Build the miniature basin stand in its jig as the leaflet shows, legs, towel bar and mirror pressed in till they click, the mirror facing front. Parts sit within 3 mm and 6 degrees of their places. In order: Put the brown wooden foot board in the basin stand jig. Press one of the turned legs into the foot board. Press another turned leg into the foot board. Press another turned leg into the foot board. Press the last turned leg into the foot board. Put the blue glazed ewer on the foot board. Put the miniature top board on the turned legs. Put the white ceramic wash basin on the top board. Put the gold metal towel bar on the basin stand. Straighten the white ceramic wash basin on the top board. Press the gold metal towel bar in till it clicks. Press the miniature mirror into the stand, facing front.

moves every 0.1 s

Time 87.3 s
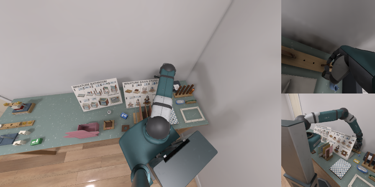C556 R557725432491594468525533591001t518534607i519557609m506544574e541605360 E468556

Rm500500498
Rt500500498m500500497
Rt500503499i500498499m500500497
Rm500500498
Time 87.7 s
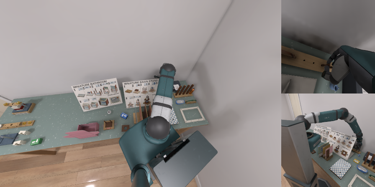C556 R557725432491594468525533591002t518533606i519557608m506544572e541605360 E468556

Rm500500498
hold
R500499500
R500497500
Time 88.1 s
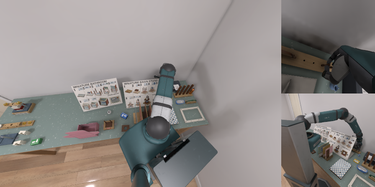C556 R557725432491594468525533591002t518534606i518557608m507544569e541605360 E468556

R500495500
R500494500
R500494500
Ri500498500
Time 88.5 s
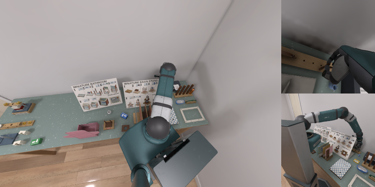C556 R557723432491594468525533591000t518535606i519556607m507544569e541603359 E468556

hold
hold
Ri500498499
Rt500502499i500497498
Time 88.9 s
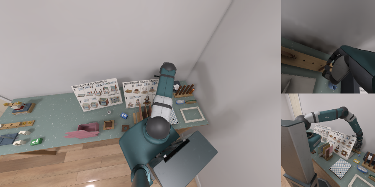C556 R557723432491594468525533591000t518535606i519556608m507544569e541603359 E468556

Rt500505498i501495497m500500499
Rt501507497i502493496m500500497
hold
Ri501493497m500500497
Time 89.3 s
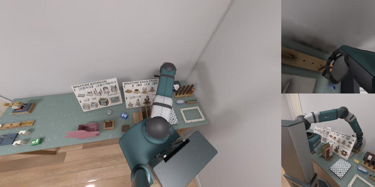C556 R557723432491594468525533591000t518536605i520555607m507544567e541603359 E468556

Rm500500497
hold
Rm500501498
hold
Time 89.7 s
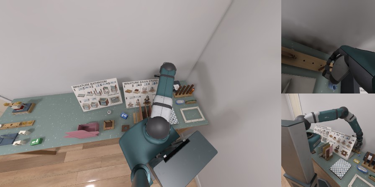C556 R557723432491594468525533591000t518536606i519555608m507544563e541603359 E468556

hold
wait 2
R499486500
R500472500
R500461500
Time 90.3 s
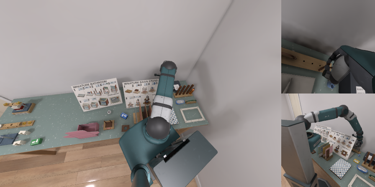C556 R557717432491594468525533591000t518536606i519555608m507545563e540599358 E468556

R500458499
R499456500
R498456500
R496455499
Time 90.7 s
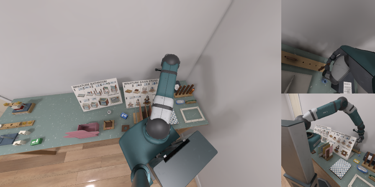C556 R557699432491595469525532591000t518536606i519555608m507545563e539585355 E468556

R493456496500499500500
R488458494500498500500
R483460493500497500500
R479463491501497500500
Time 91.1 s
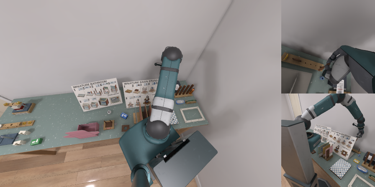C556 R552681430492595469523532592000t518536606i519555608m507545563e536571349 E468556

R475465489501496500500
R470469487501495500500
R467472486501494500500
R465476485502494500500
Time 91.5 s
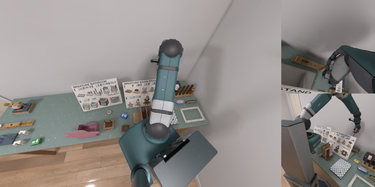C556 R542669426495596471518530594000t518536606i519555608m507545563e529559340 E468556

R464479485502494500500
R463480484502494500500
R462481483502493500500
R461484482502493500500
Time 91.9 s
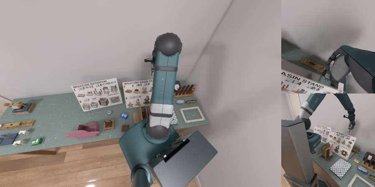C556 R525659418498597475507525596000t518536606i519555608m507545563e522550331 E468556

R461486480502493500500
R461489479502492500500
R461491477502492500500
R460495474503492500500
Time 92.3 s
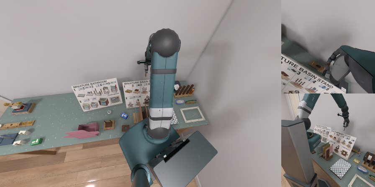C556 R510654410501598478496522598000t518536606i519555608m507545563e517544322 E468556

R458499470503491501500
R457504466503490501500
R457508464503489501500
R458513462503489501500
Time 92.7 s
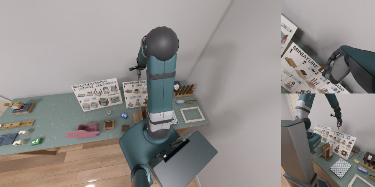C556 R493655396503599484482516597000t518536606i519555608m507545563e512539314 E468556

R459517461503489501500
R460519460503489501500
R462521460502489501500
R462522459502488502500
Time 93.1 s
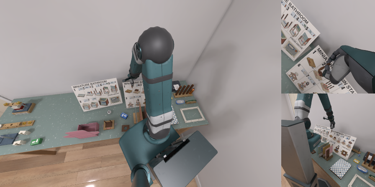C556 R477663380504599489466512593000t518536606i519555608m507545563e507538310 E468556

R462523459503487502500
R462523459503487502500
R462523459502487502500
R462522459502486502500
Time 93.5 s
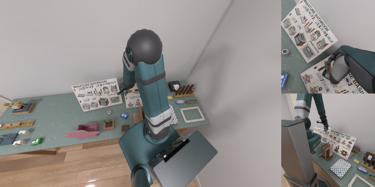C556 R463673364504600494449507586000t518536606i519555608m507545563e499540310 E468556

R462522458502486502500
R462522458502485503500
R462523459502485503500
R462523459502485503500
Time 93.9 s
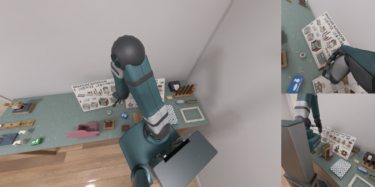C556 R450681350502600498433503574000t518536606i519555608m507545563e487544311 E468556

R462523458502485503500
R462522457502485504500
R463523457501485504500
R463523458501486503500
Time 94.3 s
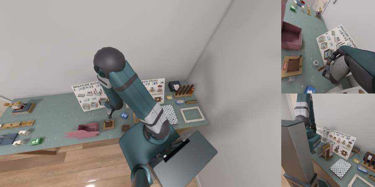C556 R435690334499600501419498558000t518536606i519555608m507545563e472552310 E468556

R463523458501486503500
R464526459501487504500
R467531463501488504500
R475539471501491503500
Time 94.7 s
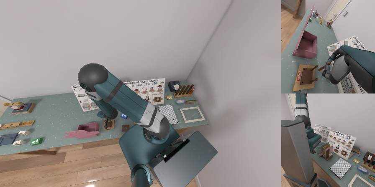C556 R418702316494600502408493539000t518536606i519555608m507545563e457564304 E468556

R483544480500494502500
R491538489500497501500
R496528494
R499515498
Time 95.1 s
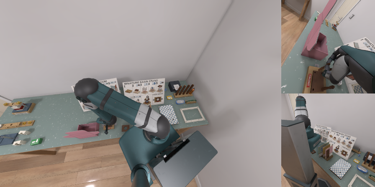C556 R414716311492600502406492533000t518536606i519555608m507545563e446579303 E468556

hold
hold
hold
R500500500500500500500
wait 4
R502503499
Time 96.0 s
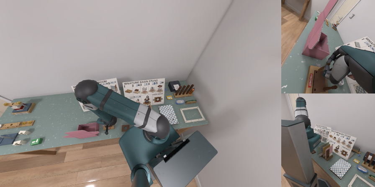C556 R414719310492600502406492533000t518536606i519555608m507545563e445581304 E468556

R503505498500499500500
R502506499
R501505500
R500505500500500500500
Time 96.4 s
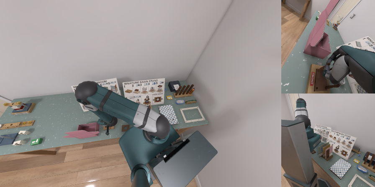C556 R414721310492600502406492533000t518536606i519555608m507545563e444583304 E468556

R500505500
hold
hold
hold
Rt501503499i501496498
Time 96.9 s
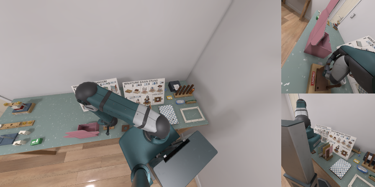C556 R414722310492600502406492533000t518536606i519555608m507545563e444584304 E468556

Rt499500500i500499500
Rt500498500i500502500
Rt500496500i499504500
Rt500493500i499510499m500499503
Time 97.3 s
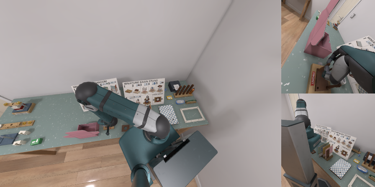C556 R414722310492600502406492533004t518532606i519558608m507545563e444584304 E468556

Rt500493501m500500506
Rt500498500i499505500m500500506
Rt500501500m500500506
R500500500500500498500m500499505
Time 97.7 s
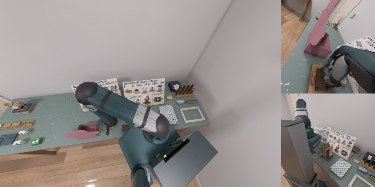C556 R414722310492600502406492533010t518529606i517565608m507544571e444584304 E468556

R500500501499500496500
R500500501499500495500m500500502
R500500500499500495500
R500500500499500496500
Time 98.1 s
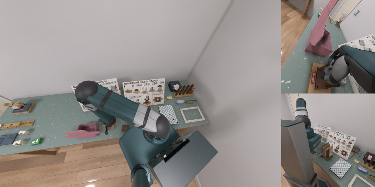C556 R415722310499600500405499533010t517529606i517565608m507543574e445582304 E468556

hold
hold
hold
Rt500505500i501495500
hold
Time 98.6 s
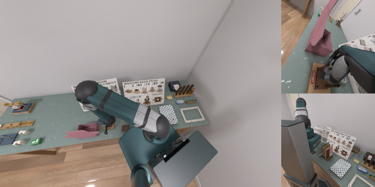C556 R415722310500600500405500533008t517530606i518564608m507544574e445582304 E468556

Ri501495500
Ri500495500
Rt500501500i500495500
Rt500502500i500495500
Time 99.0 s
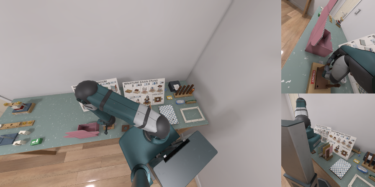C556 R415722310500600500405500533000t517535606i518556608m507544574e445582304 E468556

Rt500503500i501495500
Rt500500499i500498499
Rt501503498i501496497m500500498
Rt501506496i501494495m500500497
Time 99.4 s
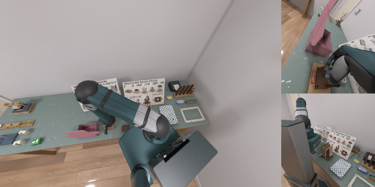C556 R415722310500600500405500533000t518535606i519554608m507544572e445582304 E468556

Rm500500497
Rt500507497i501493497m500500497
Rm500500497
Rt501507497m500500497
